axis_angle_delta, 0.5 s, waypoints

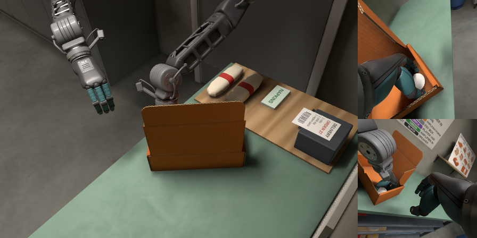R 585 -145 1008, 21 15 -97, 79 56 26, 40, tips 15 19 124, 21 74 125, 4 74 125, -12 74 121. L 590 8 845, -18 -1 -98, -98 -4 18, 58, tips 15 -13 124, 21 -86 125, 4 -85 126, -13 -81 122. Base. Camera 1167 187 1608, -66 -15 -74, -13 99 -8

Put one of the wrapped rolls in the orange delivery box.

right position: 0.0 0.0 0.0; gripper: 4.0; thumb: 0.0 0.0 0.0; index: 0.1 0.0 0.1; middle: 0.0 0.0 0.0; ring: 0.0 0.1 0.0
left position: -0.4 0.2 1.8; rotation: 0.33 0.92 0.23 0.8; gripper: 5.3; thumb: 0.0 0.0 0.0; index: 0.0 0.5 0.0; middle: 0.0 0.5 0.0; ring: 0.0 0.1 0.0
base: 0.0 0.0 0.0
